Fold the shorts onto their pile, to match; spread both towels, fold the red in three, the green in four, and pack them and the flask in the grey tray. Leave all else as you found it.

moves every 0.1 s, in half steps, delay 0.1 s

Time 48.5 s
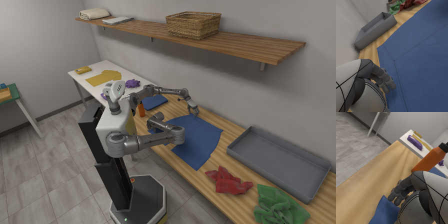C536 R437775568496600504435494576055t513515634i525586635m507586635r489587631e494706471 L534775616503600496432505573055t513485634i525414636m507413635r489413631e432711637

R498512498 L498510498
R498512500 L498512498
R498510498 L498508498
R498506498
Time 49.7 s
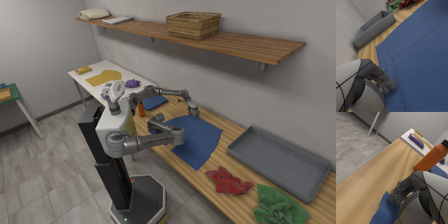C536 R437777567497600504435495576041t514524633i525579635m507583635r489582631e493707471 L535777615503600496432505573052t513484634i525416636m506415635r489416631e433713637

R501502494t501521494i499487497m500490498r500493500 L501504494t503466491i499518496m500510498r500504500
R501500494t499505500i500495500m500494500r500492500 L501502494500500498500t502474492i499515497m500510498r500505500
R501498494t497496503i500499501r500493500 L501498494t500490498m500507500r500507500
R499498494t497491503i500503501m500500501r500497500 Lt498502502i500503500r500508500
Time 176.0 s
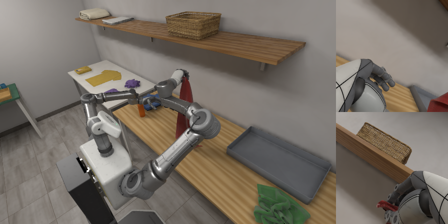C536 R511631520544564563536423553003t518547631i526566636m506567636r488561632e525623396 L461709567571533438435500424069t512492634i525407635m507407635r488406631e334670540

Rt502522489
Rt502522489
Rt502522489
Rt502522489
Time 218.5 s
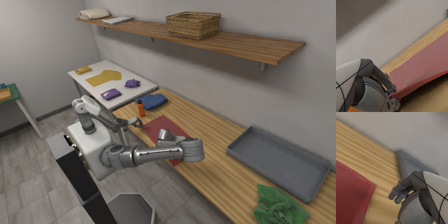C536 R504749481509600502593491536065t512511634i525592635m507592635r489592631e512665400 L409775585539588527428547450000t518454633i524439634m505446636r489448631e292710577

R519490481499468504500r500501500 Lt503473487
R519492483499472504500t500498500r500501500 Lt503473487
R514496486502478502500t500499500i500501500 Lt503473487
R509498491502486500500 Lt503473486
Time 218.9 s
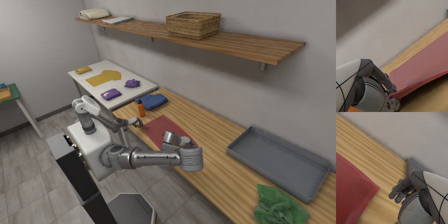C536 R507747478506600503583493555068t512508634i525593635m507593635r489594631e509663386 L409775585539588527428547450000t518454633i524439634m505446636r489448631e292710577

Lt503473486
Lt503473486
Lt503473487
Lt503473487
Lt503473487
R500498500t500501500i500499500r500499500 Lt503473487
R506500511m500499500 L496496497t502481491i499511496m501506496r500497500
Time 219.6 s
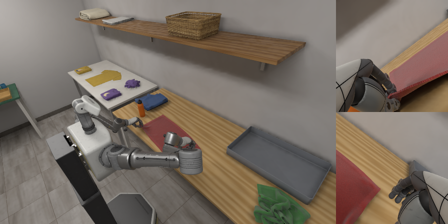C536 R508747478506600504581493558069t512508634i525594635m507593635r489594631e508662382 L409775585539588527428547450000t518454633i524439634m505446636r489448631e292710577

R516504525t500502500i500498500m500498500r500498500 L495494495t500494498i500505499m501499498r500494500
R526508541500502502500t500503500m500499500r500497500e511498546 L495494495t499507501i501497501m501491500r500489500
R532514550t501511500i499494500m500497500r500495500e513500557 L495496495t499506502i500500501m501494500r500493500
R536516552500504500500t500502500i500497500r500498500 L495496495t498510502i500497501m501492500r500493500
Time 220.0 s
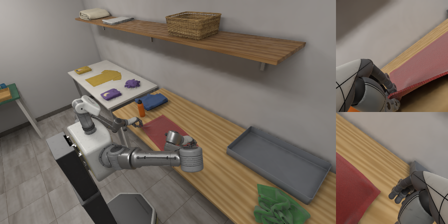C536 R511749482505600504581493558066t512510634i525592635m507592635r489592631e510663387 L408774584539588527428547450000t518455633i525438635m506442635r489442631e291709577

R532522550t501503500i500495500m500495500r500496500 L495494495t499505501i500499500m500497500r500498500
R529526543500502500500i500499500m500499500r500497500 L495496495t499505500i500496500m500495500r500495500
R526528539500502500500t500508500i500496500m500499500r500495500 L495496495t500500499i500499500m499500500r500499500
R523530534500504500500t500501500i500499500m500499500r500499500 L495496495t500502499i500497500m500497500r500496500
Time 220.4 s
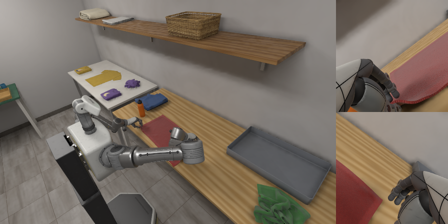C536 R518753493505600503583495556057t513514634i525587635m507588635r489587631e512665398 L407774584539588527428547450012t516464635i525436635m507435635r489436631e290708577

R519534531t500502500i500496500m500495500r500497500 L495494495t500501500i500499500m500499500r500499500
R516536525500502500500t500502500i500495500r500496500e506524537 L497494495t499504500i500496500m500496500r500496500
R513538520500502500500m500495500e504524535 L495494493t500502500i500498500m500499500r500498500
R510542516t500503500i500498500m500499500e503532531 L490494488t499505500i500495500m500496500r500495500
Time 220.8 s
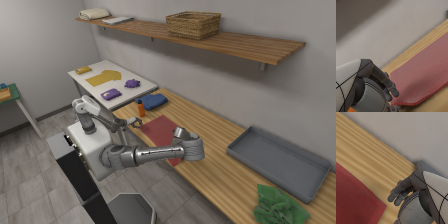C536 R523760500504600502584495555050t513518634i525583635m507585635r489584631e514670406 L407773583539588527428547450016t516466634i525433635m506433635r489432631e290707577

R506548511t501512498i500494499m500496499e504536523 L482494483t500501500i500499500m500499500r500499500
R505550507t500499500i500499500m500499500e503538521 L475488478t499504500i500496500m500496500r500496500
R503554505t500507499i500496500m500497500e503542517 L470484473t500501500i500499500m500499500r500499500
R500548500t499495501i500503501m500500501e502538512 L476470474t499505500i500495500m500495500r500496500
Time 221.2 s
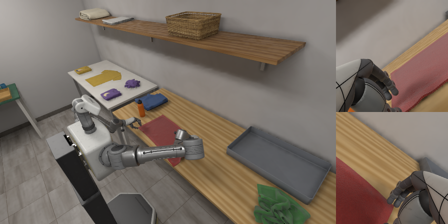C536 R525770503504600502584496554037t515526633i525578635m507581635r489581631e514676411 L403772581539588527428547450023t515469634i525430635m506430635r489429631e287705576

R500530500 L490448484500500502500t500501500i500499500m500499500r500499500
R500518498i500503500 L518432503494500511500t499504500i500496500m500496500r500496500
R500506498 L543424519487500520500t500501500i500499500m500499500r500499500
Rt500497500 L566420531482500525500t499504500i500496500m500495500r500496500
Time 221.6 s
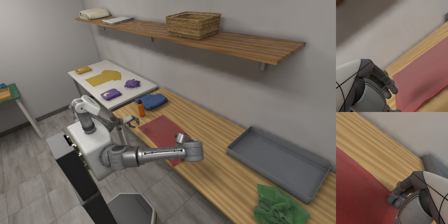C536 R525777504504600502584495554042t514523634i525580636m507581636r489581631e514682413 L402763578537590525426545449029t515472634i525426635m506426635r489426631e286698577

L579422535482500525500t500501500i500499500m500499500r500499500
L584430534484500524500t499504500i500496500m500496500r500496500
Rt499497501 L584438530486500522500t499506500i500494500m500494500r500494500e597468542
L585446526487500520500t498510500i500491500m500491500r500491500e601474539
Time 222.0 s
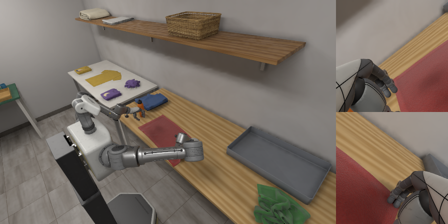C536 R525777504504600502584496554043t514522634i525580635m507581636r489581631e514682413 L416748585520597514420524445036t514475634i525423636m506423635r488423631e301688585

L578456521489500516500t498510500i500490500m500490500r500490500e594482531
Rm500500499 L549474508
Rt499496500 Lm500497500
L498498498500498500500
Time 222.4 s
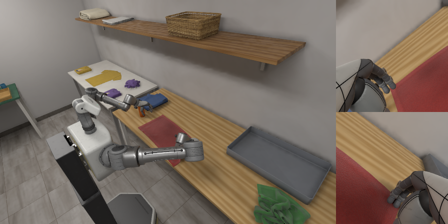C536 R525777504504600502584496554043t514521634i525580635m507581635r489581631e514681413 L431740589509599506418510444058t513486634i525412636m507412635r488411631e318683591

hold
L500498500
Rm500500501
R502504498t499496501 L500498498
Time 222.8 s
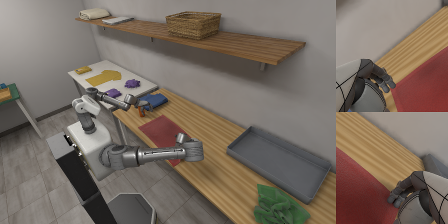C536 R525777504504600502584496554043t514522634i525581635m507581635r489581631e514681413 L430740589509599506418510443059t512487634i525411636m507411635r488411631e318683591

R506504501
R512504504t499496501
R517504505
R521504505
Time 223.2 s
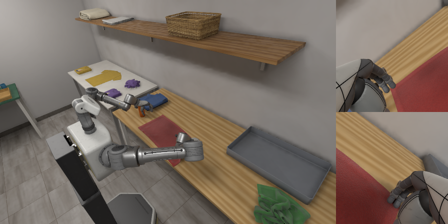C536 R526777505504600502584496554047t513517635i525581635m507580635r489581631e514681414 L430740589509599506418510443059t512487634i525411636m507411635r488411631e318684591

R521504505t501503500m500501500
R521504507t501507499i500498500m500499500r500497500
R521504507t501514498i500495499m500497499r500494500
R521504507t502520497i499492499m500495499r500494500
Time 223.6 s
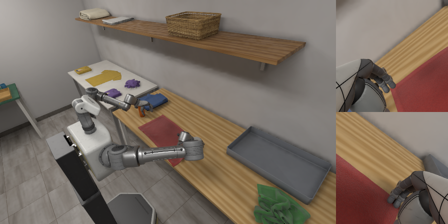C536 R530777506503600502584496554049t513515635i525580635m507580635r489581631e514682415 L430740589509599506418510443059t512487634i525411636m507411635r488411631e318684591

R521504507t501517497i499493499m500495499r500496500e502504512
R521502507t500508499i500496500r500496500e502500514
R521500509t499501500m500498500r500495500
R519500507t499498501m500499501r500495500
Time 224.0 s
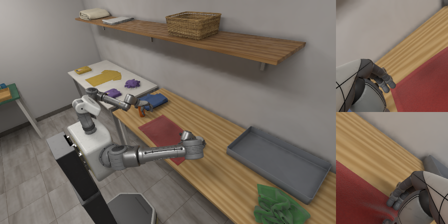C536 R534777509504600502584496554025t516532632i524572634m506574634r489574631e514681417 L431740589509599506418510443059t512487634i525411636m507411635r488411631e318684591

R519500507t499497501i500501501m500499501
R519502507r500498500
R521502507r500498500
R517502505m500499500
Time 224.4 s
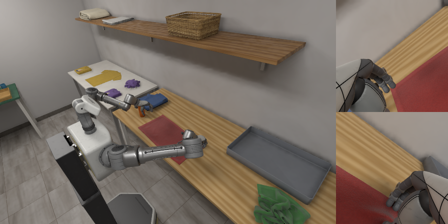C536 R538777511504600502584496554028t515528633i524572635m506573635r489570631e514682419 L430740589509599506418510443059t512487634i525411636m507411635r488411631e318684591

R514502504t500500501
R506496501
R502488498t500501500r500499500
R500472498
